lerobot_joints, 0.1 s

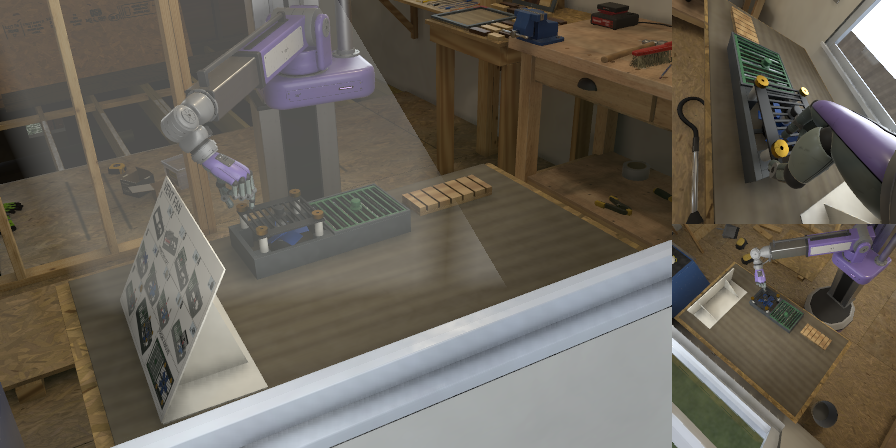R joints 36 86 208 37 -90 -95, 653 -300 124, 0 1 -100, 53 85 1, 19, tips 14 22 122, 15 76 123, 6 36 85, -9 31 75, -18 31 66. Torso joints 691. Base. Camera 2174 -436 870, -85 20 -48, 27 96 -7
{"j1.pos": 36.0, "j2.pos": 86.2, "j3.pos": 208.4, "j4.pos": 37.2, "j5.pos": -89.5, "j6.pos": -95.4, "grip.pos": 21, "thumb_x.pos": 14.4, "thumb_y.pos": 21.7, "thumb_z.pos": 121.9, "index_x.pos": 15.0, "index_y.pos": 76.0, "index_z.pos": 122.7, "middle_x.pos": 6.1, "middle_y.pos": 35.7, "middle_z.pos": 85.0, "ring_x.pos": -8.9, "ring_y.pos": 30.6, "ring_z.pos": 75.3, "little_x.pos": -17.7, "little_y.pos": 31.1, "little_z.pos": 66.3, "t1.pos": 690.5, "forward.pos": 0.0, "left.pos": 0.0, "turn_left.pos": 0.0}

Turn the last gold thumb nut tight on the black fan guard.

{"j1.pos": 36.0, "j2.pos": 88.5, "j3.pos": 203.1, "j4.pos": 37.2, "j5.pos": -89.2, "j6.pos": -92.5, "grip.pos": 30, "thumb_x.pos": 15.1, "thumb_y.pos": 15.9, "thumb_z.pos": 121.9, "index_x.pos": 15.0, "index_y.pos": 80.3, "index_z.pos": 122.7, "middle_x.pos": 5.9, "middle_y.pos": 36.2, "middle_z.pos": 85.7, "ring_x.pos": -8.7, "ring_y.pos": 31.1, "ring_z.pos": 77.4, "little_x.pos": -17.5, "little_y.pos": 31.3, "little_z.pos": 69.1, "t1.pos": 690.6, "forward.pos": 0.1, "left.pos": 0.0, "turn_left.pos": 0.0}
